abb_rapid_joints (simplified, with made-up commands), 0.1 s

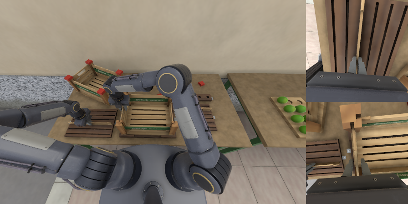R joints -42 64 15 73 -29 64 68, 395 199 140, 0 0 -100, 0 -100 0, 24. L joints 72 37 39 110 -63 43 -83, 338 450 29, 0 0 -100, 100 0 0, 5. Torso joints 534. Base. Camera 43 4 746, 56 1 -83, 1 -100 0
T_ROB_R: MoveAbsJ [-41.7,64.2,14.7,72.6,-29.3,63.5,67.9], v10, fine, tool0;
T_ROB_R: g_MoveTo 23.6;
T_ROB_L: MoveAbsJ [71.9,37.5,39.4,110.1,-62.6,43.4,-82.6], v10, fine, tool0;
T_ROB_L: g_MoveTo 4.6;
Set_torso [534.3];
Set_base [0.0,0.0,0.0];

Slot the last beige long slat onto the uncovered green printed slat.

T_ROB_R: MoveAbsJ [-41.8,63.9,14.8,72.5,-29.2,63.9,67.8], v20, fine, tool0;
T_ROB_L: MoveAbsJ [72.1,37.0,39.8,110.2,-62.0,43.7,-82.9], v20, fine, tool0;
T_ROB_L: g_MoveTo 0.0;
